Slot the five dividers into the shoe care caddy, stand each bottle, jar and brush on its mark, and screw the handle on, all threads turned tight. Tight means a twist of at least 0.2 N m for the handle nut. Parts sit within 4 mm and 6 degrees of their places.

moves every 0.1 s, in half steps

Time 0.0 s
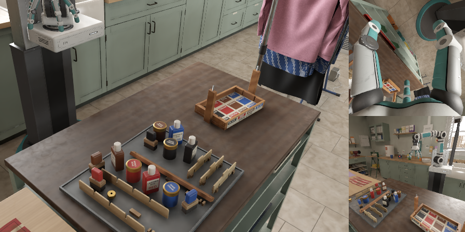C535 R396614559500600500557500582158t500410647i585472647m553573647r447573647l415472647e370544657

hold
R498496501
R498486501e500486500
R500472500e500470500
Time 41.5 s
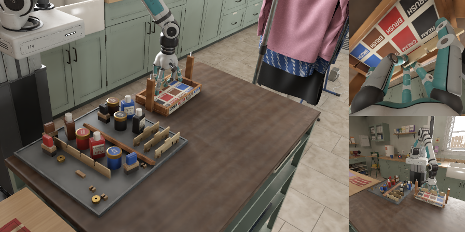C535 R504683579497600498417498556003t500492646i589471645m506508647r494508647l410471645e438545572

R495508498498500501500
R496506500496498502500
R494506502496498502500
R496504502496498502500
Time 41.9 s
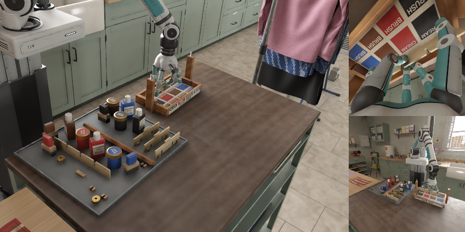C535 R504685579496600496417499555003t500492646i589471645m506508647r494508647l410471645e439546573

R498506501496500502500
R498506501497502503500
R498504501
hold
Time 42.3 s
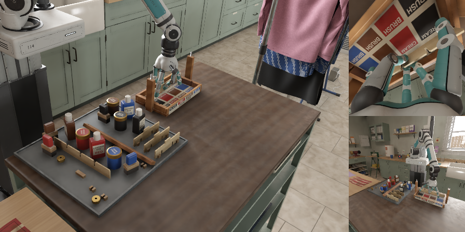C535 R504687579494600494417498556003t500492646i589471645m506508647r494508647l410471645e440548574

hold
hold
R498506501496500502500
R500514500493500503500
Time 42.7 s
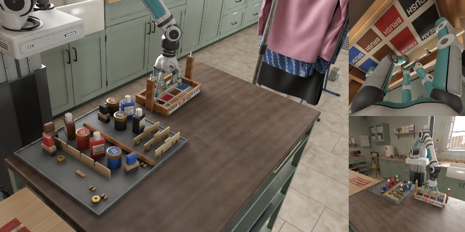C535 R504688579493599492417499556003t500492646i589471645m506508647r494508647l410471645e440549574

R498516501
R498512501498500501500t500506496m495495496r505496496
Rt500502499m498498499r502499499
Rt500499500m500501500r499500500
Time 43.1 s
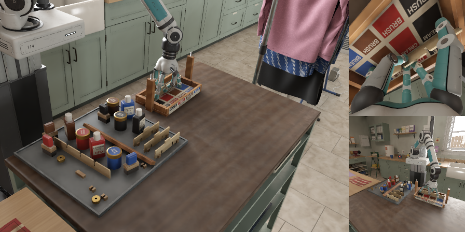C535 R505690579492599490417499556003t500492646i589471645m506508647r494508647l410471645e442552575

Rr499500500
Rt500499500m501501500r499501500
Rt500499500
Rt500497500m502502500r499502500
Rt500495500i508497496m502503500r498504500l495498497
Ri513496492m501503499r499503499l489496494
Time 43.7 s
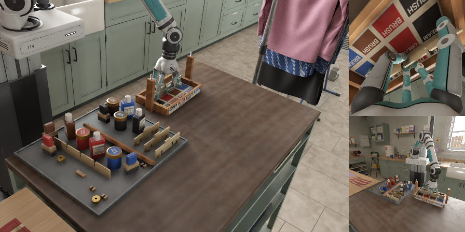C535 R504690579492599490417499556012t500487646i593470643m509511647r491511647l408470644e442552575

Ri513496492l478493485
R497486499i513496491l484495489
R497468499i510497493l490497492
R497438499t500496500i508497493m502503500r498503500l496499496
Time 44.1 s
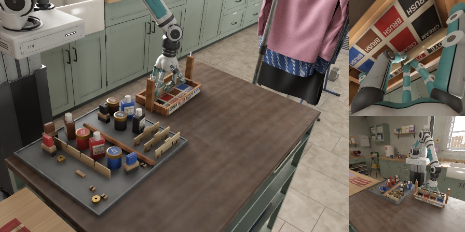C535 R504686579492599490417499556015t500485647i609465633m509513646r491512646l389464631e441550575

R497404499t500493500i505498495m504506500r496506500
R497384497t500493500l498499498
R493382492t500496500l496499496
R484392470500504500500l496499496
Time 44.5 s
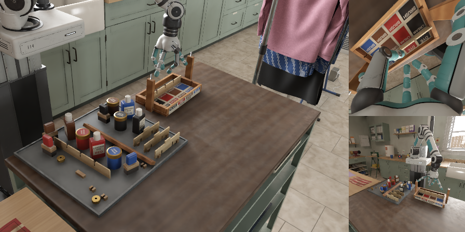C535 R504662578493599490417499556028t500478646i612463629m513518646r487518646l389464631e431537573

R470408443500508500500i501500500
R457428416502510499500l497499497
R447446396501512497500
R443464385501514497500
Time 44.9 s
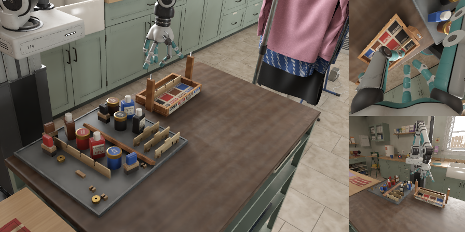C535 R495647558494599492422500563029t500478646i613463629m513518646r487518646l389464631e418525565

R442478383501516497500
R441490381501516497500
R438496380501514497500
R440502380501514497500
